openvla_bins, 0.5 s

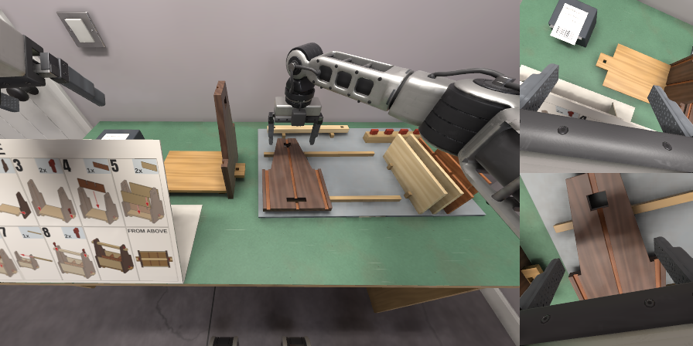R 93 -98 561, -1 66 75, 100 0 1, 110. L -310 -110 286, -11 7 99, 99 -12 12, 110. Base. Head 0 49. Camera 459, 0 -66 -75

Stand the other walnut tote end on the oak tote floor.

128 133 134 128 128 128 255 128 128 128 128 128 128 255 128 128 128 128 128
